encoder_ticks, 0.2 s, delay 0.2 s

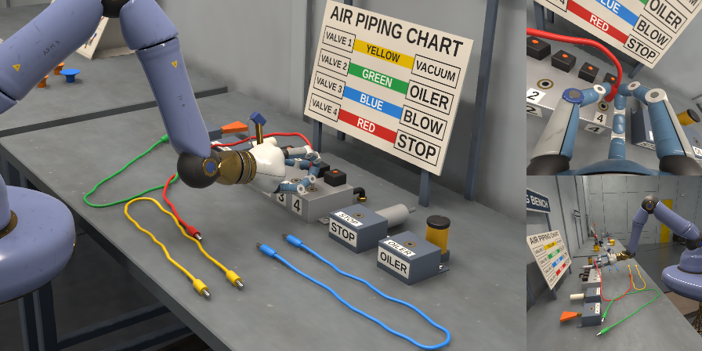R joints -12 45 -15 120 -28 -66 110, 667 101 96, 88 42 -24, 42 -91 -4, 9, tips 0 -14 147, 11 8 144, 1 10 141. Torso joints 529. Base. Camera 317 -1325 714, 16 90 -40, 98 -17 1
1907,2563,1877,3408,1730,1294,3296,9,0,-14,147,11,8,144,1,10,141,529,0,0,2048

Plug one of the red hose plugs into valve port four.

1918,2591,1882,3406,1742,1240,3320,13,0,12,132,-14,-8,126,13,-8,127,530,0,0,2048
